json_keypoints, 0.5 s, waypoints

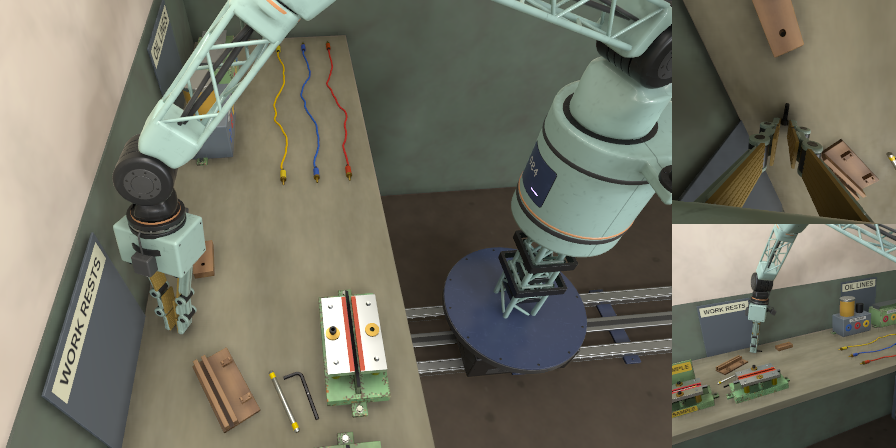R 978 310 28, 9 21 -97, -91 41 0, 15. Base. Camera 718 784 849, -7 -64 -77, -100 10 0
{"arm": {"points": [967.1, 285.5, 145.0, 994.0, 303.3, 28.1, 962.3, 317.5, 28.2]}, "base": [0.0, 0.0, 0.000]}

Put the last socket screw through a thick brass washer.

{"arm": {"points": [966.6, 284.8, 153.9, 990.5, 304.9, 37.2, 965.9, 315.9, 37.2]}, "base": [0.4, 0.0, 0.000]}
